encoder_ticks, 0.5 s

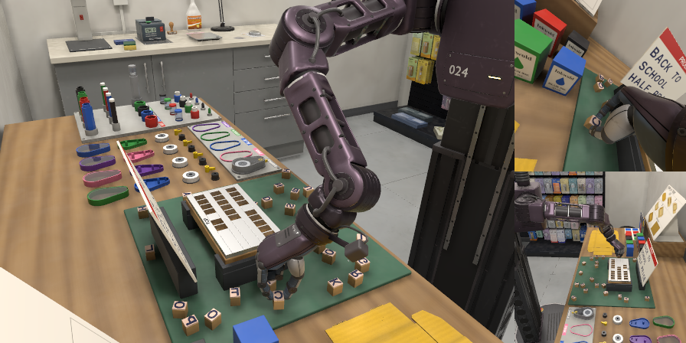R joints 86 7 -127 81 56 -72 129, 547 -38 42, 0 0 -100, 79 -61 0, 4, tips 13 27 104, 13 50 105, 6 37 55, -8 33 50, -18 33 46. Torso joints 748. Base. Camera 867 297 491, -57 -68 -46, -77 64 0
3022,2132,604,2965,2680,1229,3517,4,13,27,104,13,50,105,6,37,55,-8,33,50,-18,33,46,748,0,0,2048

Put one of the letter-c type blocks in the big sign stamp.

3108,2282,614,3125,2661,1387,3306,0,14,41,100,15,39,101,6,37,54,-8,34,49,-18,34,43,744,0,0,2048
